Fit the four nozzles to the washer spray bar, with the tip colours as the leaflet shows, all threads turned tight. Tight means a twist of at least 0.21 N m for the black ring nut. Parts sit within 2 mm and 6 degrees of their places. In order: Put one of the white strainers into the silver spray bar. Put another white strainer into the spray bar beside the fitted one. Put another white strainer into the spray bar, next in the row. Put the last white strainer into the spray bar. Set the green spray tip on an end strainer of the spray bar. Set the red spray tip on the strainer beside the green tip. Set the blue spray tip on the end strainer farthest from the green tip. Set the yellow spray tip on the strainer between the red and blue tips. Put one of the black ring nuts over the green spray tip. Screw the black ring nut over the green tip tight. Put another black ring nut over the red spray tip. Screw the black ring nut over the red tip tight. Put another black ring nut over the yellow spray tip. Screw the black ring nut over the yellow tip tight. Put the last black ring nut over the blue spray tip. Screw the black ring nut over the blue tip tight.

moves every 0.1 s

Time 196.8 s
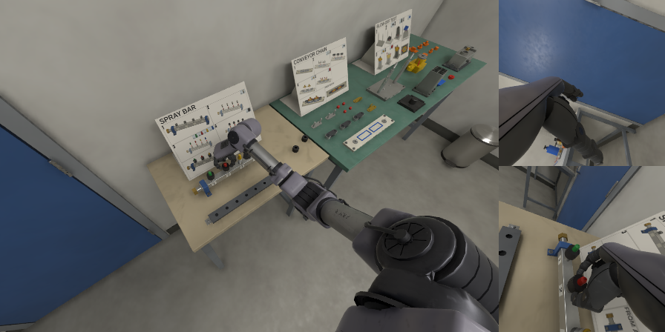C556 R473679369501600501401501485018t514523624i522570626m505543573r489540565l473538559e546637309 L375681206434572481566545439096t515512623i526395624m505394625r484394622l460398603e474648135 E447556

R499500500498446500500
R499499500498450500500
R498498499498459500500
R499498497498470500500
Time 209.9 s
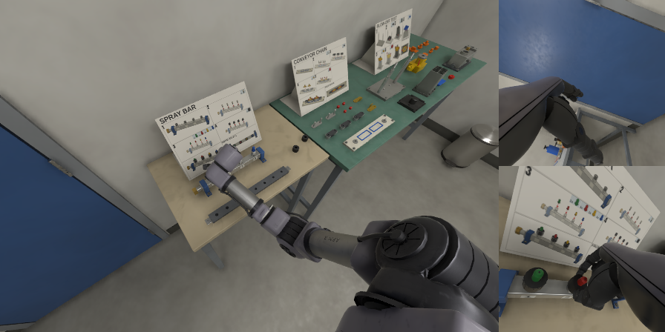C556 R474679368500600499484501599011t512529624i522565625m505543569r489540561l473538555e533647285 L375681206434572481566545439096t515512623i526395624m505394625r484394622l460398603e474648135 E447556

R501499500501522500500m500500497r500501497l500501498
R501500500500527499500
R502500500500529499500t511535484m500500497r500501498l500501498
R502499500500531499500
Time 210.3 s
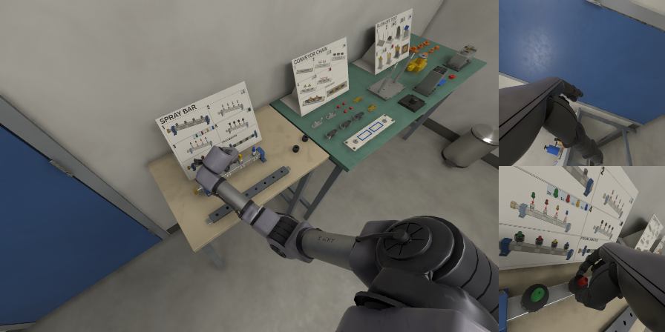C556 R474679368500600500520500598010t508529623i522565625m505543566r488541558l473539553e525644285 L375681206434572481566545439096t515512623i526395624m505394625r484394622l460398603e474648136 E447556

R502499500500531499500t513535485m500501498r500501498l500501498
R502500499500531499500
R502500499500531499500t514535484m500501499r500501499
R502499499500528499500
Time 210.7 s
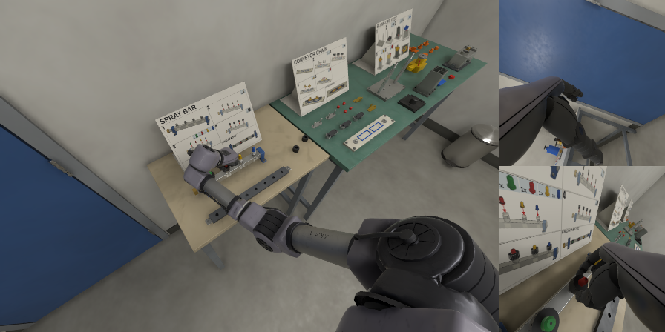C556 R473685367500600500560500580010t507529623i522565625m505544564r488542556l472540551e514643287 L373686206433572482565545439096t515512623i526395624m505394625r484394622l460398603e472654135 E447556

R501500499500492500500t516535484m500501499
hold
R502500499t518536484r500501500
hold
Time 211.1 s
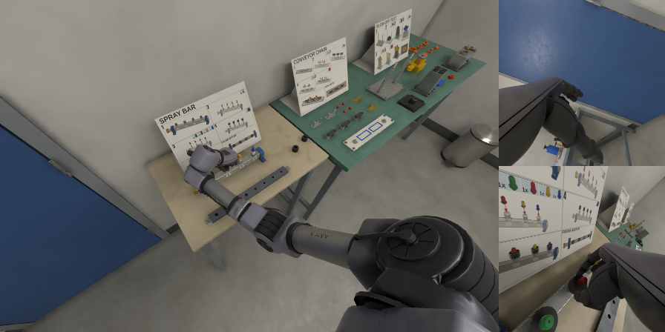C556 R474679368500600501554500584011t510529624i522565625m505545563r488543556l472540551e517639287 L375681206434572481566545439096t515512623i526395624m505394625r484394622l460398603e474648135 E447556

hold
R501500500500507500500
R500500500500513500500
R500500500500515500500
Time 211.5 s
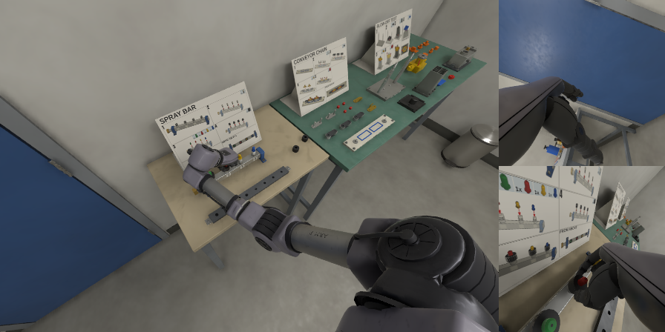C556 R473685367500600501561500579012t510528624i522565625m505545563r488543556l472540551e514643287 L373686206434572482566545439096t515512623i526395624m505394625r484394622l460398603e472654135 E447556

R501500500500495500500
hold
hold
hold
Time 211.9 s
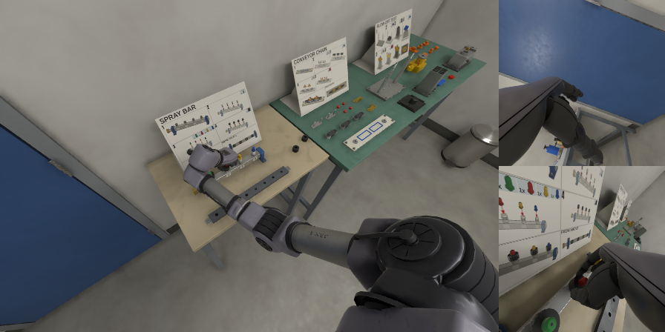C556 R474679368499600501557500582012t517528624i522565625m505545563r488543556l472540551e516638288 L375681206434572481566545439096t515512623i526395624m505394625r484394622l460398603e474648135 E447556

hold
Rt504521493i498479492
Rt501502500i500498500
Rt500499500i500501500
hold
Rt501500499i500500499
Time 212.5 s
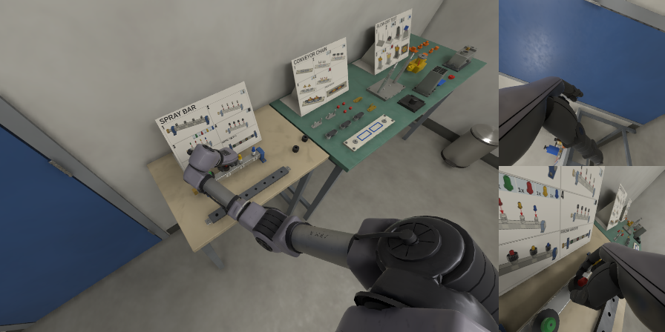C556 R473685367500600501557500582015t517526625i522567625m505545563r488543556l472540551e515644287 L373687206434572482566545439096t515512623i526395624m505394625r484394622l460398603e472654135 E447556

Ri500500499
Rt500497500i500503500
Rt500497500
R500500500500495500500t500497500i500503500
R502499500500483499500i500501500m500499504r500499503l500499503
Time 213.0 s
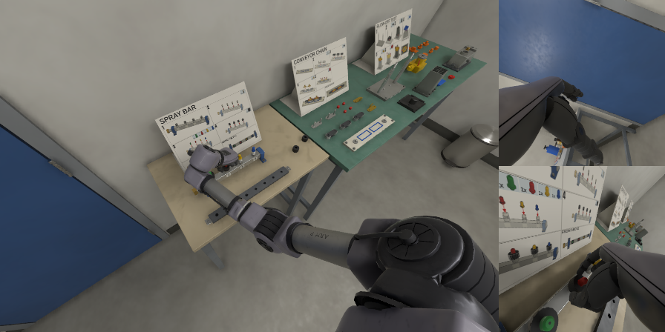C556 R473685367500600501552500585021t517522624i523570625m505545563r488543556l472540551e516644286 L373686206434572482566545439096t515512623i526395624m505394625r484394622l460398603e472654135 E447556

R503499499499470499500t499500500m500499506r500499505l500499504
R502500500499461500500t498501500i500499500r500499505l500499505
R501500501500456500500m500500506r500499505l500499505
R500500501500454500500m500500505r500499504
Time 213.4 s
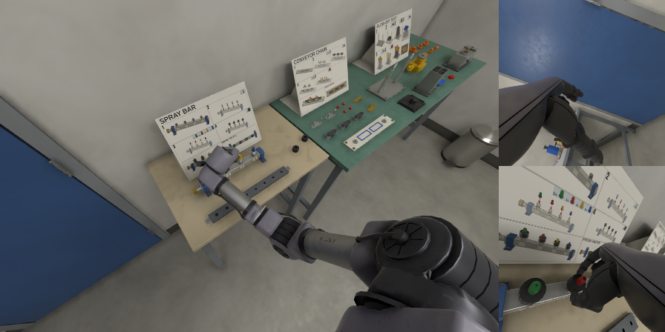C556 R475679368501600500496500600019t515523624i523570625m505544570r488542562l473538557e528645285 L375681206434573482566545439096t515512623i526395624m505394625r484394622l460398603e474648135 E447556

R500500501500453501500m500499505r500498504l500499503
R499499501500454501500
R499499501499457501500
R499500501499463501500
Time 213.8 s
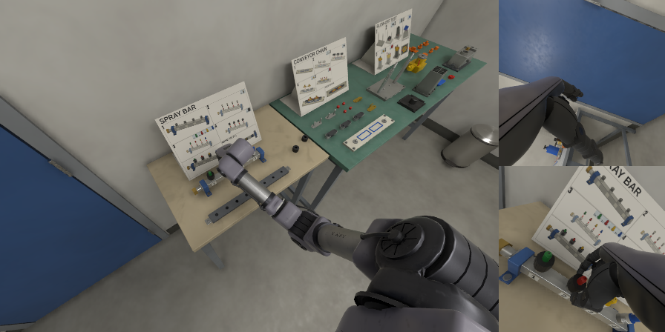C556 R474679368501600500436501577019t515523624i523570625m505543574r489540565l473537559e542647290 L375681206434573482566545439096t515512623i526395624m505394625r484394622l460398603e474648135 E447556

R499500501500473501500
R500500500500487501500
hold
R500500500
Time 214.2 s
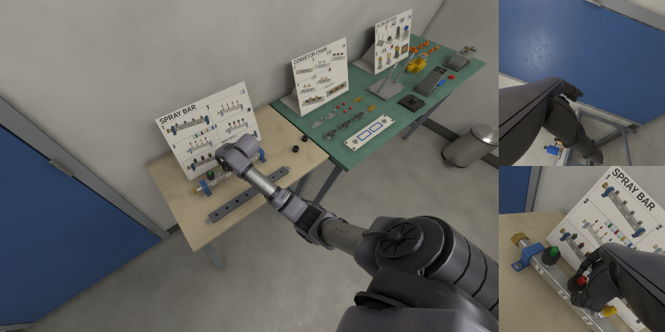C556 R474679368500600501423500564019t515523624i523570625m505543574r489540566l473537559e547646294 L375681206434572481566545439096t515512623i526395624m505394625r484394622l460398603e474648135 E447556

R500500500499500500500
hold
hold
Rt500502500i500499500
Rt500506500i500495500
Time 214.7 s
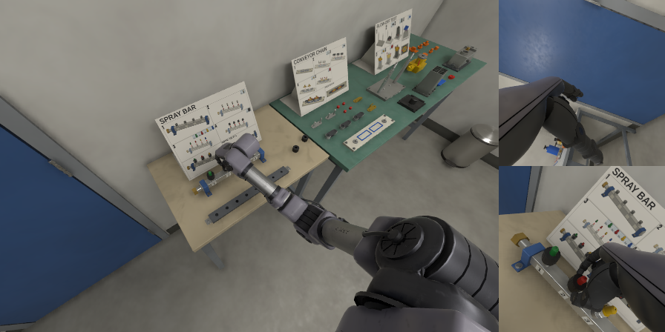C556 R474679368500600500423500564018t515523624i523570625m505543574r489540566l473537559e546646295 L375681206434572481566545439096t515512623i526395624m505394625r484394622l460398603e474648135 E447556

Rt500509500i499492500
Rt500511500i500502500
R500500500t501504499i500496499
Rt502517494i499482494m500500498r500500498l500500498
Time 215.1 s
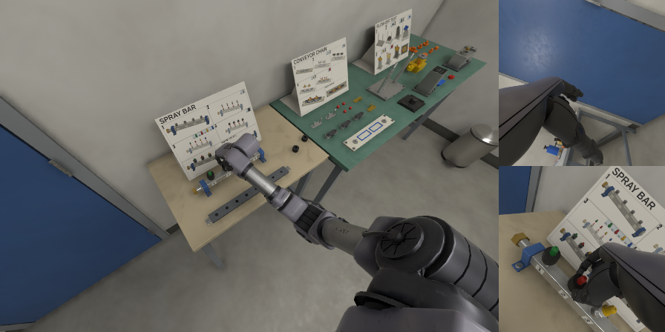C556 R475679368500600500423500564013t515528625i522570625m505543574r489540566l473537559e546646295 L375681206434572481566545439096t515512623i526395624m505394625r484394622l460398603e474648135 E447556

Rt503529488i497468487m500500497r500500497
Rt504534485i497464483m500500497l500500497
R500500500500502500500t505535484i497465483m500500497r500500497
R500500500500506500500t505535484m500500497r500500497l500500498
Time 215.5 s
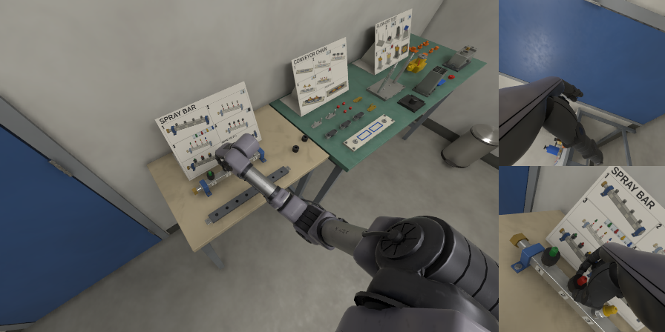C556 R474679368500600500425500566011t514529624i522566625m505543570r489540562l473537556e546646294 L375681206434572481566545439096t515512623i526395624m505394625r484394622l460398603e474648135 E447556

R500499500500513500500m500500497l500500498
R500499501500520500500m500500497r500500497l500500498
R500500501501526500500
R501499501501529500500t510534485m500500497r500501497l500501498
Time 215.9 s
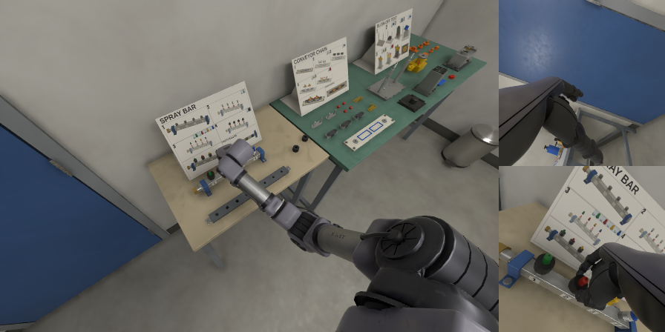C556 R474679368499600500449500586009t507530623i522565625m505543567r489540558l473537554e542647290 L375681206434572481566545439096t515512623i526395624m505394625r484394622l460398603e474648136 E447556

R502499501500530499500t513535485m500500497l500501498
R503499502500531499500
R503499501501527499500t517534485m500501498r500501499l500501498
R501500500500490500500t519535484
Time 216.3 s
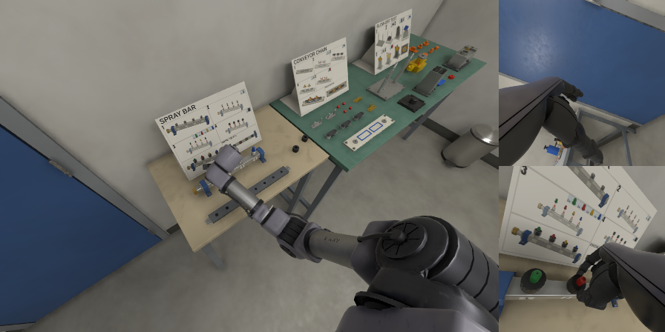C556 R475679368500600500483500598008t507531623i522565625m505544564r488541557l473539552e533647285 L375681206434572481566545439096t515512623i526395624m505394625r484394622l460398603e474648135 E447556

hold
Rt516534484m500501499r500502499l500501499
hold
hold
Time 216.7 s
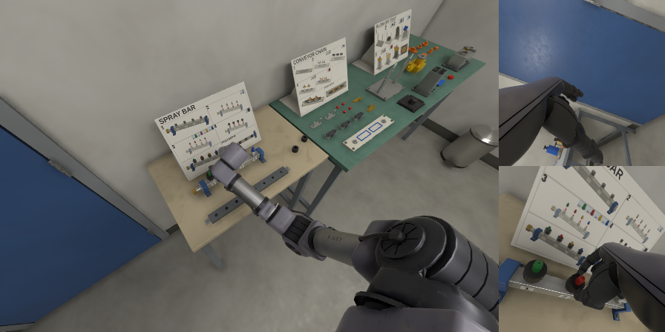C556 R475679369500600500466500594010t512530624i522565625m505545563r488543555l472540551e537647287 L375681206434573481566545439096t515512623i526395624m505394625r484394622l460398603e474648135 E447556

R496500498499506500500
R496500497500512500500
R496500497500514501500
R496500497499514501500
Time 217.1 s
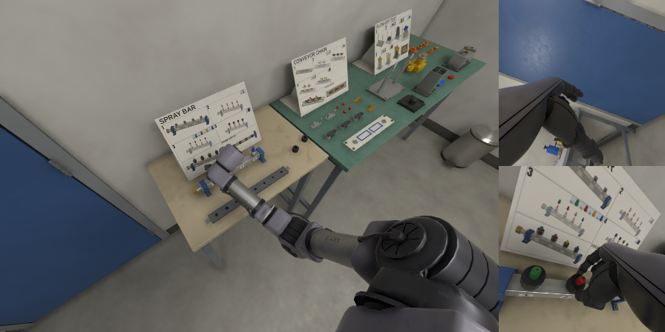C556 R475679368499600500481500598009t509531623i522565625m505545563r488543555l472540551e534647285 L375681206434573481566545439096t515512623i526395624m505394625r484394622l460398603e474648135 E447556

R496500498499514500500
R496500498500514500500t517534484i498466483
R497500497500511500500
R499500500499495500500
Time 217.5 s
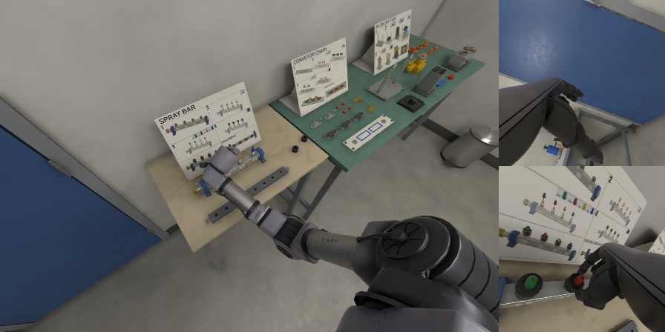C556 R476679368500600500497500600008t510532623i522564625m505545563r488543555l472540551e531646285 L375681206434573481566545439096t515512623i526395624m505394625r484394622l460398603e474648135 E447556

hold
hold
R493500498500500501500
hold
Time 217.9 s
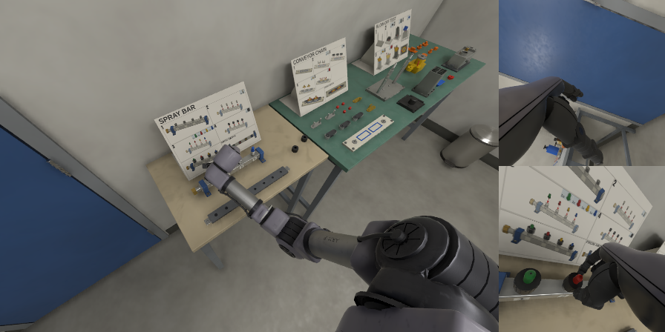C556 R476679369501600500490500599008t513531623i522563625m505545563r488543555l472540551e533647285 L375681206434573481566545439096t515512623i526395624m505394625r484394622l460398603e473648135 E447556

R497500500500500500500
hold
hold
hold
R498500500500500500500
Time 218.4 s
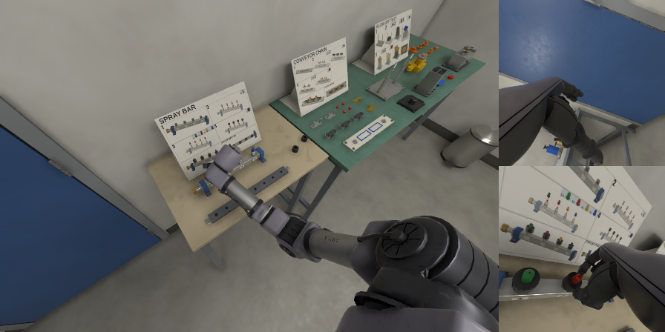C556 R477679369502600501490500599007t515531623i522562624m505545563r488543555l472540551e533647285 L375681206434573481566545439096t515512623i526395624m505394625r484394622l460398603e474648135 E447556

hold
hold
hold
hold
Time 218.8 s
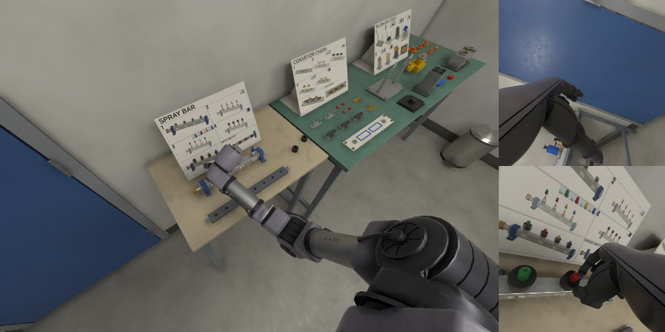C556 R479679370503600501490499600000t517541620i521554622m505545563r488543555l472540551e534647286 L375681206434573482566545439096t515512623i526395624m505394625r484394622l460398603e473648135 E447556

Rt502525488i498475487
hold
Ri498478487
Rt504520489i498477486
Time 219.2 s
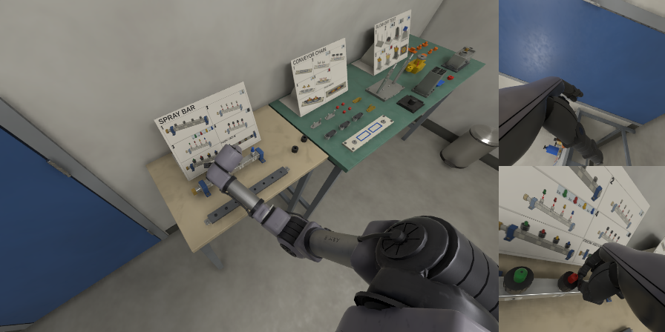C556 R478679370503600501490499600000t514547619i521553622m505545563r488543555l472540551e533647286 L375681206434573482566545439096t515512623i526395624m505394625r484394622l460398603e473648135 E447556

Rt503510494i499484491m500499502r500499502l500500502
Rt501491502i500502500m500499506r500497506l501498505
Rt500475505i501517504m500499510r500499507l500499506
Rt500472505i502521504m500501507r500498508l500499505
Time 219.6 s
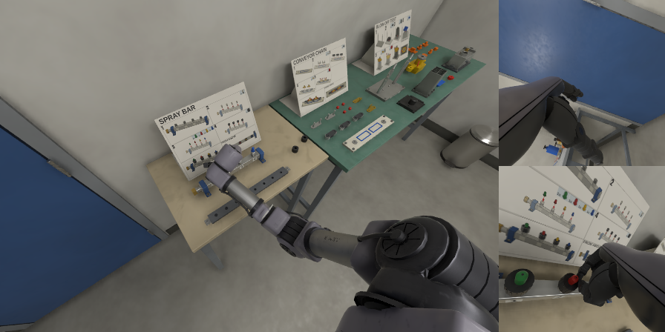C556 R478678370502600502490499600000t512544618i522562625m505544570r488541562l473539556e533647286 L375681207434573482566545439096t515512623i526395624m505394625r484394622l460398603e473648135 E447556

Rt501470506i502519503m500500506l500499505
Rt504475504i501506501
Rt503491502i500499500m500499502r500500501
R500499501500498501500t501502500
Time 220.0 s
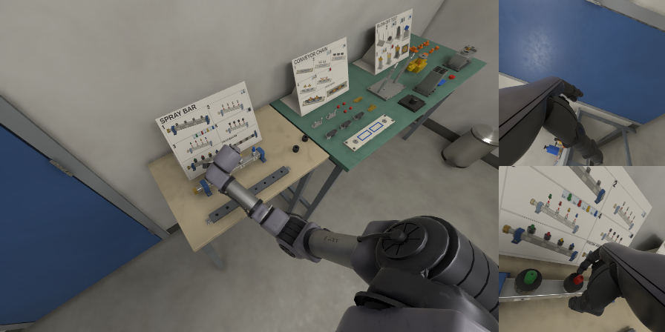C556 R477679369501600501490499599029t515514625i523573627m505544574r489540566l473537560e533647285 L375681206434572482566545439096t515512623i526395624m505394625r484394622l460398603e474648135 E447556

R494499498499488502500t501507500
R487500496499476502500t500507500i500499500
R489499498500465501500i500499499
R495499500500458501500t500503500i500498499
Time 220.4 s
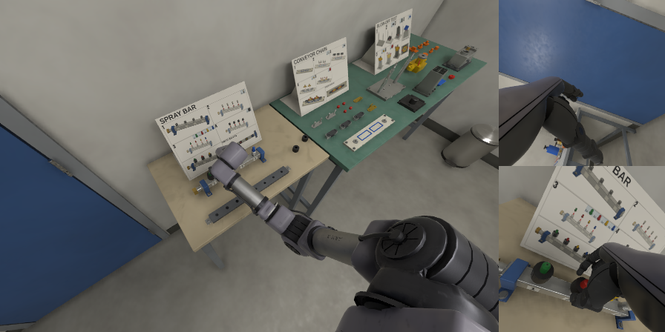C556 R473679368500600500459500591021t515522624i523571626m505544574r489540566l473537560e537647287 L375681206434572481566545439096t515512623i526395624m505394625r484394622l460398603e474648135 E447556

R499499501500454501500
R499500501500453501500
R499499501500453501500
R499499502501454501500
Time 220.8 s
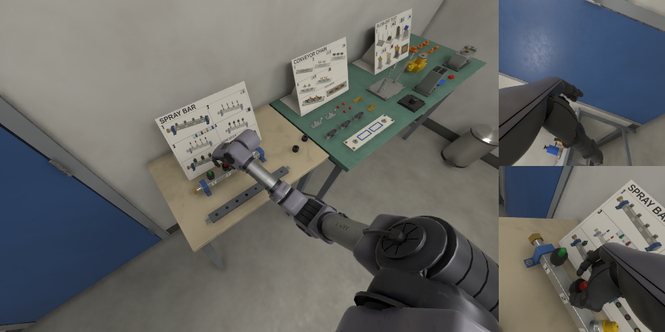C556 R472679368500600500411500545021t516521625i523570625m505544574r489540566l473537560e547644298 L375681206434572481566545439096t515512623i526395624m505394625r484394622l460398603e474648135 E447556

R499498502500459501500
R498498501500466501500t498504499
R498498501500479501500t497505499
Rt498506499
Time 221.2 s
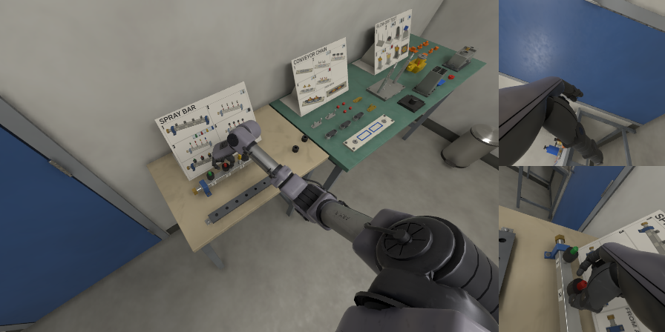C556 R472679368499600500400499499023t516519625i523570625m505544574r489540566l473537560e546638307 L375681206434572481566545439096t515512623i526395624m505394625r484394622l460398603e474648135 E447556

Rt498508499
Rt498508499
Rt499504499
Rt500502499i500496500
Rt499501500i499492500
Rt500501500i499490500
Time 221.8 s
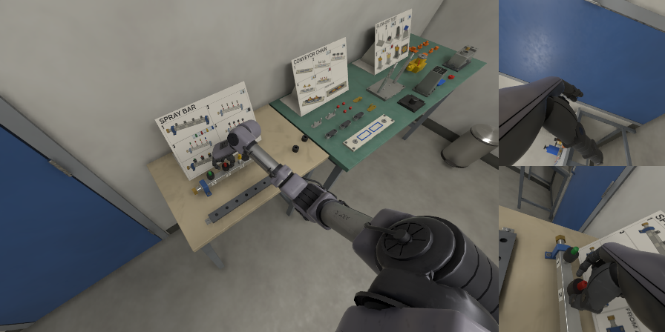C556 R472679368499600500400499498021t516518624i522566625m505544574r489540566l473537560e546637308 L375681206434572481566545439096t515512623i526395624m505394625r484394622l460398603e474648135 E447556

Rt500504500i500495500
Rt500516497i499492496m500500498r500500499l500500498
Rt502529492i499482490m500500497r500500497l500500497
Rt503540486i498472484m500500497
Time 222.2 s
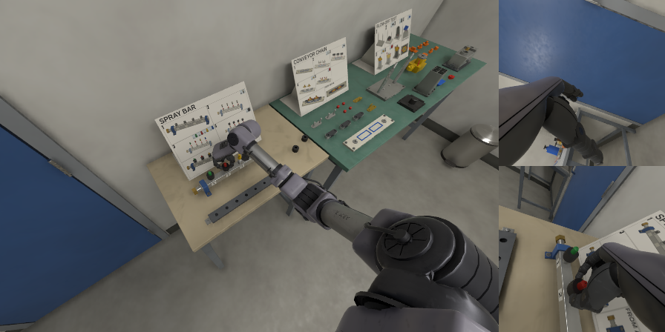C556 R472679368499600500400499498017t516520624i522559624m505544573r489540565l473537559e546637308 L375681206434573481566545439096t515512623i526395624m505394625r484394622l460398603e474648135 E447556

Ri498474485m500500497r500500497l500500497
R498498501500504500500t504538486i498472485m500500497r500500497
R498498502500510500500t504538486m500500497l500500498
R498498502500517501500m500500497r500500497l500500498
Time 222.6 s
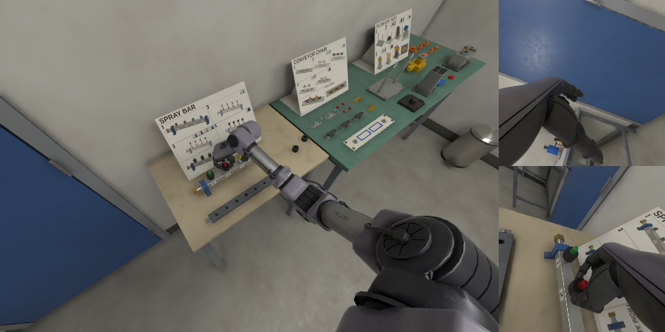C556 R472679368500600500400500505014t514522624i521558623m505544569r489540561l473537555e546638307 L375681206434573481566545439096t515512623i526395624m505394625r484394622l460398603e474648135 E447556

R498498502500524501500t506538486m500500497r500501497l500501498
R498498502500529500500
R499498502501530500500t511538486m500500497r500501498l500501498
R499498503501531500500
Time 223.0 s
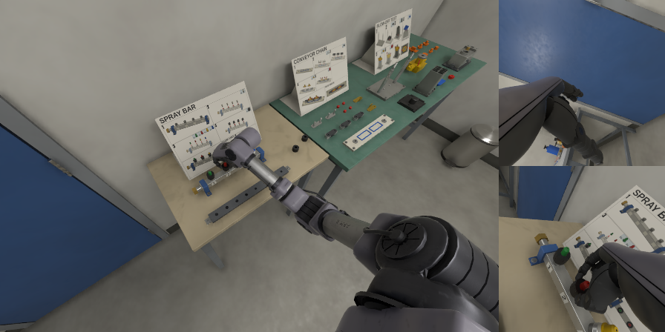C556 R472679367499600499409500542012t506523623i521557623m505544566r488541558l473538553e547643299 L375681206434572481566545439096t515512623i526395624m505394625r484394622l460398603e474648136 E447556

R500498503501531500500t517537486m500501498r500501498l500501498
R500498504501524500500
R501498505501517500500t508535486i498476486m500501499r500501499l500501499
R504497508501512499500t499527488i498479488l500501499
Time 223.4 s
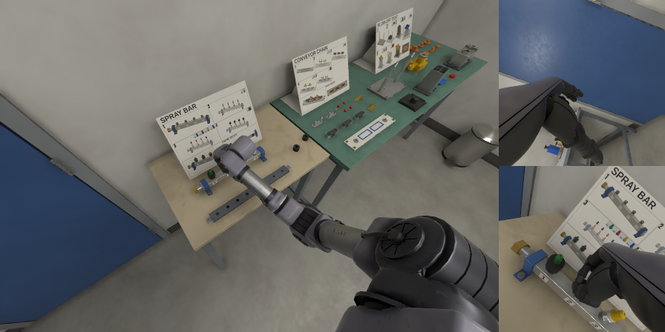C556 R471679367498600499429499571000t522542619i521548619m505545563r488542556l472539551e543646293 L374680206433572481566545439096t515512623i526395624m505394625r484394622l460398603e474648136 E447556

R506498506501511499500t498520491
R506498505501511499500t493488505i501513505m500499508r500498507l500498506
R506499505501511499500t493492505i501509504m500499511r500497510l501497509
R506500504501518498500t494495503i501506502
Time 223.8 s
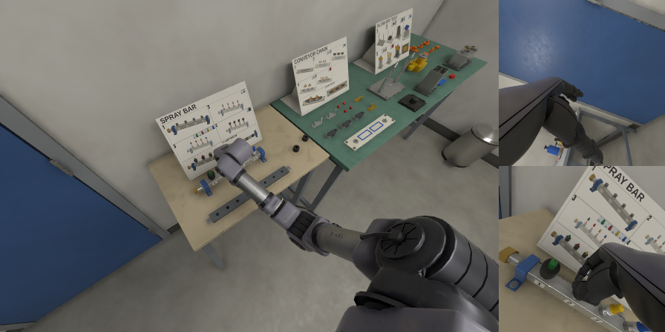C556 R470684367497600499441499581000t522540622i521556624m505544570r489540562l473538556e540653289 L373686206433572482565545439096t515512623i526395624m505394625r484394622l460398603e472654135 E447556

R507501502500526498500t495510497i499488495m500500502r500500502l500500502
R507502501500530499500t496522490i498476488m500500497r500500497l500500498
R506501502500526499500t497522490i498477489r500500497
R506501503501514498500t497518492i499480490m500500497r500500497l500500498
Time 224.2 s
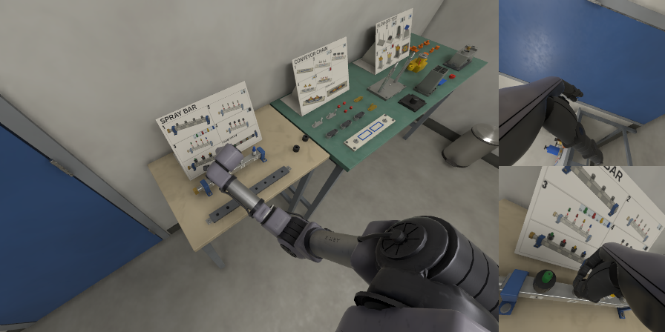C556 R470684366497600499476500597000t521547620i521552623m505544571r489540562l473537557e532652284 L373686206433572482565545439096t515512623i526395624m505394625r484394622l460398603e473654135 E447556

Rt497512495i499483492m500500497r500500497l500500498
R503500500500500500500t496509497i499485493m500500497l500500498
Ri499484492m500500497r500501497l500500498
Rm500500497r500501497l500501498
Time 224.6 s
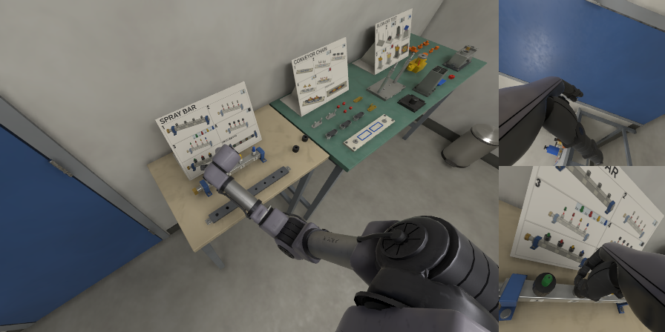C556 R470684366497600499479500598000t521548620i521554624m505544567r489540559l473537555e531652284 L373686206434572482566545439096t515512623i526395624m505394625r484394622l460398603e472654135 E447556

Rt497509496i499481491m500500497l500501498
Rm500500497r500501498l500501498
R501500500500500500500m500501498l500501498
Rt496507498i498482492r500501499
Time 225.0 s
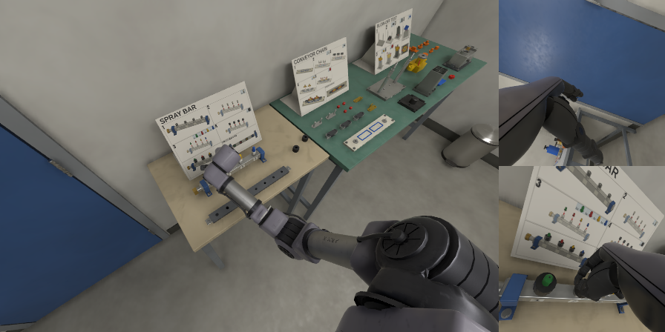C556 R470684366496600499479500598000t521548620i521555625m505544563r488542556l473539552e531652284 L373686206433572482565545439096t515512623i526395624m505394625r484394622l460398603e472654135 E447556

R502500501t497507497m500501499r500501499l500501499
Rt497507497l500501499
Rl500501499
R501500500500500500500
Rt497507497i499482492
Rt497506497i498483492
hold
R501500500t498505496i499484492
hold
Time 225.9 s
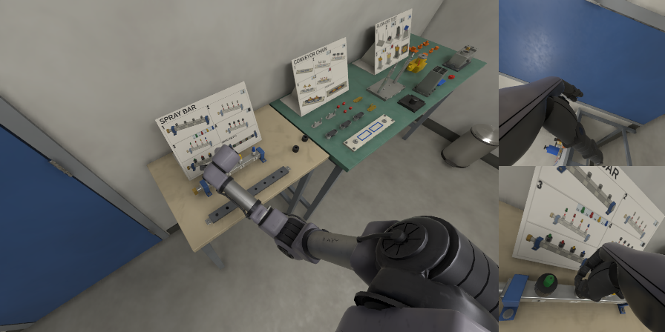C556 R469684366496600499479500598000t519547620i521555625m505545563r488543556l472540550e531652283 L373686206434572482566545439096t515512623i526395624m505394625r484394622l460398603e472654135 E447556

Rt498505496i499485493
Rt497504497i499487494
Rt497504497i499488494
Rt497496500i500496498m500499503r500499502l500499502
Rt496480503i501512502m500498507r500499505l500499504
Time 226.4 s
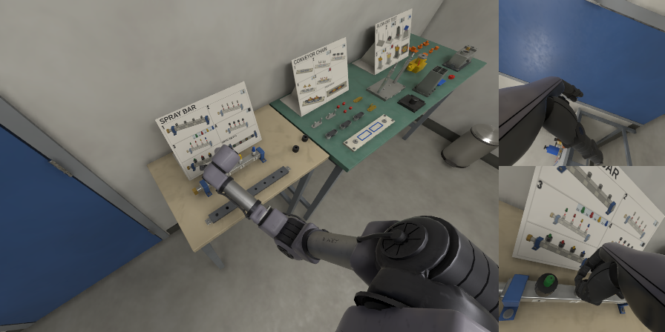C556 R469684366496600499479500598000t519546618i521554624m505545563r488542556l472540551e531652283 L373686206434572482566545439096t515512623i526395624m505394625r484394622l460398603e472654135 E447556

Rt496471504i502523503m500499507r500499507l501498508
Rt496471504i502522503m500500506r500500507
Rt498483502m500500506r500499505
R499500500t499495501i500503499r500499504l500500502
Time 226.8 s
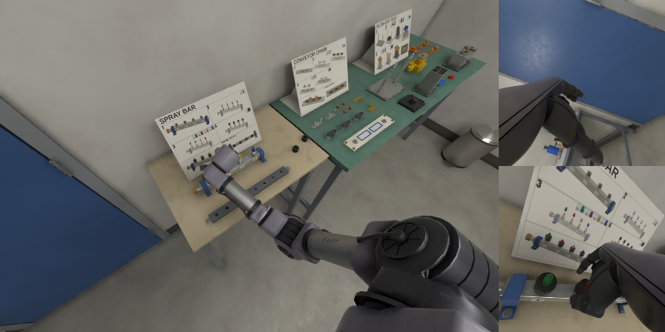C556 R470678367496600499478500598029t514516623i523576627m505543572r489541564l473538558e532647285 L375681206434572481566545439096t515512623i526395624m505394625r484394622l460398603e474648135 E447556

Rt500501501
Rt501503501i500499499
Ri500499500
R501500500i500499500
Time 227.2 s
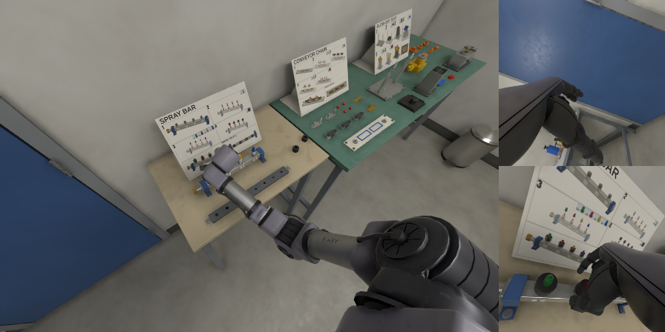C556 R470678367496600499478500598027t515517624i523576626m505543574r489540566l473538559e532647285 L375681206434572481566545439096t515512623i526395624m505394625r484394622l460398603e474648135 E447556

R507501503500500498500t500501500
R512502505501500497500
R512501504501500497500i500499499
R509501502t500501500
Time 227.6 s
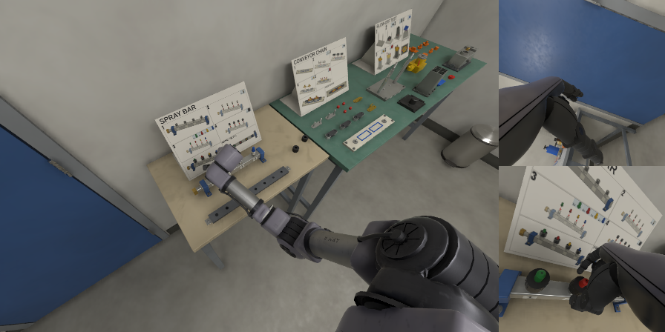C556 R474679368499600500478500598026t515518624i523574626m505543574r489540566l473538559e534647285 L375681206434573481566545439096t515512623i526395624m505394625r484394622l460398603e474648135 E447556

R505501502500500498500t500501501
hold
hold
hold
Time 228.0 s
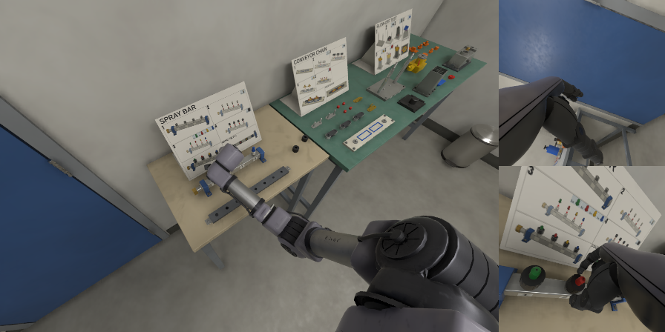C556 R475679369501600500478500598025t515519625i523574625m505543574r489540566l473538559e534647286 L375681206434572481566545439096t515512623i526395624m505394625r484394622l460398603e474648135 E447556

hold
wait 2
R499500499500500501500t500504499i500497500
R498499498t500508499i499494500
R498499498500500501500t500511500i499491500
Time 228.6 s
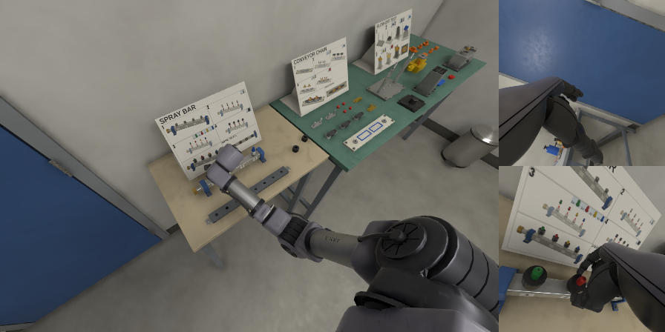C556 R475679368500600500478500598017t515524624i523570625m505543574r489540566l473538559e534647286 L375681206434572481566545439096t515512623i526395624m505394625r484394622l460398603e474648135 E447556

Rt500510500i499490500
Rt500504500i499489500
Rt502511496i499488496m500500499r500500499l500500499
Rt503525490i498476489m500500497r500500497l500500497
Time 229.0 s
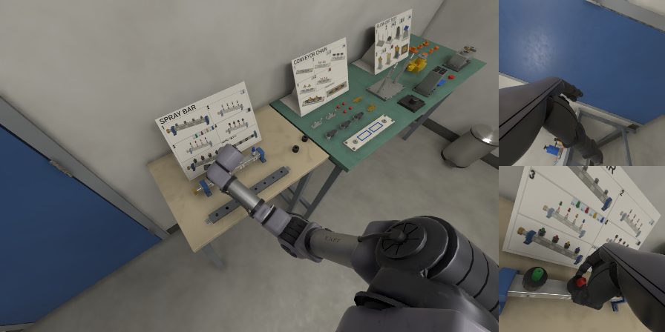C556 R474684367500600500479500598013t514526624i522566626m505543574r489540566l473538559e533653284 L373687206434572482566545439096t515512623i526395624m505394625r484394622l460398603e472654135 E447556

Rt505537484i497467482
Rt505535485m500500497r500500497
Rt505535485i497465483m500500497r500500497l500500498
Rt506535485m500500497l500500498
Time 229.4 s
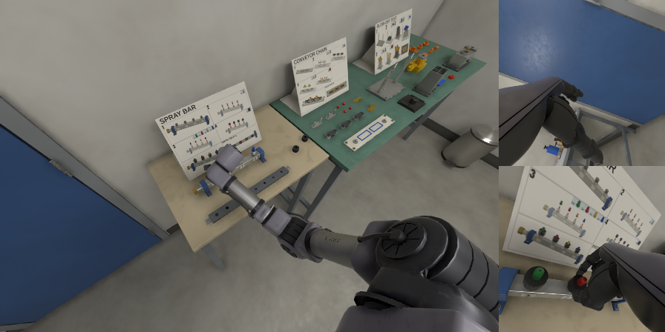C556 R474679368500600500479500598011t513528624i522565625m505543570r489540562l473538556e534647285 L375681206434572481566545439096t515512623i526395624m505394625r484394622l460398603e474648135 E447556

Rm500500497r500500497l500500498
R501500501500500500500m500500497r500500497l500500498
hold
Rm500500497r500501497l500501498
